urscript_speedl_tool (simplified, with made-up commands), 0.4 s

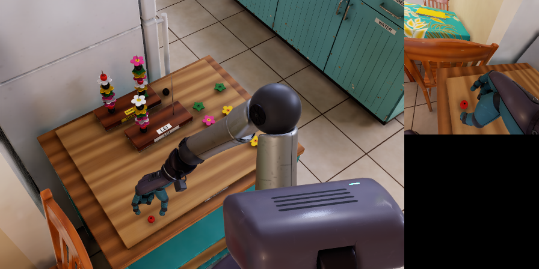R -124 1085 516, -4 93 -37, -100 -3 2, 35, tips 15 12 125, 15 81 126, 7 43 74, -10 40 66, -21 39 59. Base. Camera 1141, 2 81 59, 100 -2 0

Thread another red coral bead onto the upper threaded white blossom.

speedl(in_tool([0.001, 0.000, 0.008, 0.00, 0.00, 0.00]), a=5)
rq_move(163)
set_thumb([0.000, 0.000, 0.000])
set_index([0.000, 0.000, 0.000])
set_middle([0.000, 0.000, 0.000])
set_ring([0.000, 0.000, 0.000])
set_little([0.000, 0.000, 0.000])
set_base([0.000, 0.000, 0.000])
